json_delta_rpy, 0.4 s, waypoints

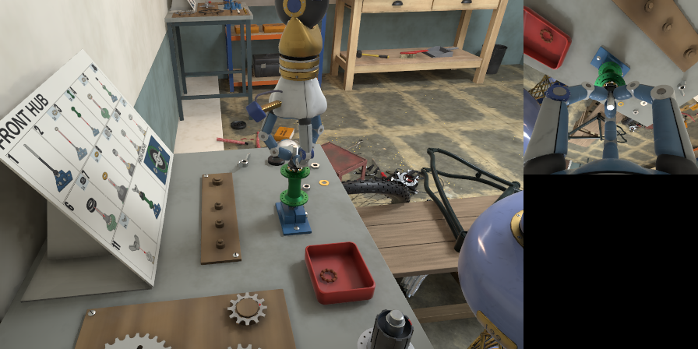R 361 -292 128, 0 0 -100, -15 -99 0, 11, tips 0 -14 132, 12 6 132, -11 6 133. Base. Camera 619 215 451, -31 -79 -53, -93 37 -1

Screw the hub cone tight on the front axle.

{"arm": {"position": {"x": -0.3, "y": -1.6, "z": -0.3}, "rotation": {"roll": 0.1, "pitch": -0.2, "yaw": -56.0}, "grip": 0.00, "thumb": {"thumb_x": 0.0, "thumb_y": 5.6, "thumb_z": -3.5}, "index": {"index_x": -9.5, "index_y": -3.5, "index_z": -6.5}, "middle": {"middle_x": 7.0, "middle_y": -3.6, "middle_z": -4.5}}, "base": {"forward": -0.2, "left": 0.0, "turn_left": 0.0}}
